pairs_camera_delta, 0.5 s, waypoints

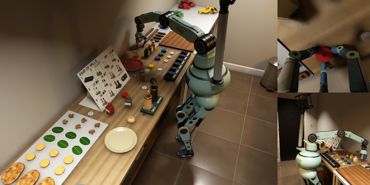R 12 -450 2269, 0 78 63, -100 6 -7, 46, tips 0 -29 147, 27 16 147, -28 16 147. Base. Camera 1088, -1 -78 -63

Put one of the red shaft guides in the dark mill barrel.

position x=+0 y=-30 z=-27 rotation rx=-0.2 ry=-1.1 rz=-0.9 grip=-17 thumb thumb_x=+0 thumb_y=+11 thumb_z=-4 index index_x=-14 index_y=-9 index_z=-6 middle middle_x=+14 middle_y=-8 middle_z=-5 | base forward=+0 left=+0 turn_left=+0.0
